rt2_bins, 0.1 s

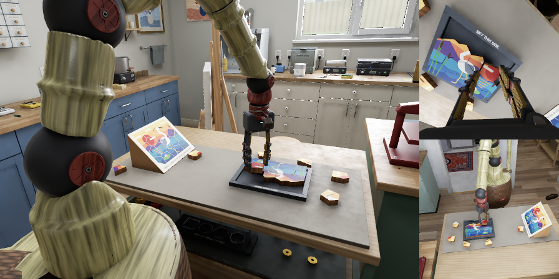R 505 -335 937, 1 0 -100, -32 95 0, 51. Base. Camera -326 -277 1359, 92 11 -38, 11 -99 -3

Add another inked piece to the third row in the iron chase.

0 128 128 128 128 128 128 173 128 128 128
